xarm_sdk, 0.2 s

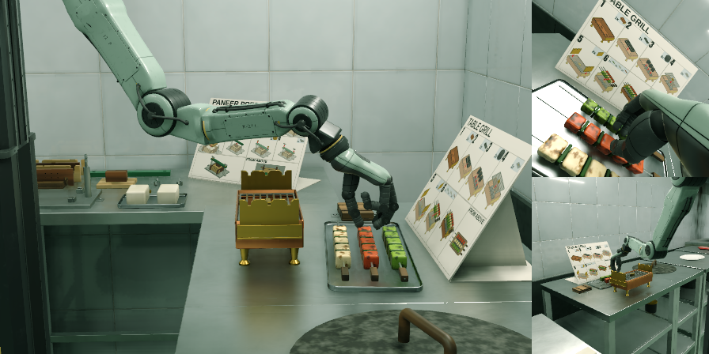R 719 -258 80, 3 0 -100, 99 -11 3, 18, tips 19 38 148, 30 74 150, 8 75 150, -13 48 80. Base. Camera 422 -1759 529, 5 97 -23, 100 -6 -1
arm.set_servo_cartesian([719.5, -258.1, 79.7, 178.3, -0.1, 83.5])
arm.set_gripper_position(132)
arm.move_thumb(19.2, 37.7, 148.4)
arm.move_index(30.4, 74.5, 150.1)
arm.move_middle(8.3, 74.9, 149.9)
arm.move_ring(-13.5, 48.2, 79.7)
base.move(0.0, 0.0, 0.0)

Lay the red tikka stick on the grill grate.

arm.set_servo_cartesian([719.0, -257.6, 67.5, 177.9, 0.2, 83.5])
arm.set_gripper_position(199)
arm.move_thumb(19.2, 31.7, 148.4)
arm.move_index(30.4, 80.5, 150.1)
arm.move_middle(8.3, 79.9, 149.8)
arm.move_ring(-13.5, 48.2, 79.8)
base.move(0.1, 0.0, 0.0)
